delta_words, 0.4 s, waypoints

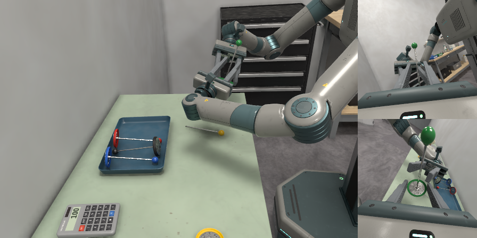R 145 445 1003, -22 45 -87, -94 -33 7, 66. L 165 387 1005, 57 -23 79, 82 25 -52, 42. Camera 609, -4 52 85, 100 7 0

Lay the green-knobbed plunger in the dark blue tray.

R right 1 up 1 tipnear 1 close 9 L right 1 down 1 tipaway 2 tipright 1 close 42
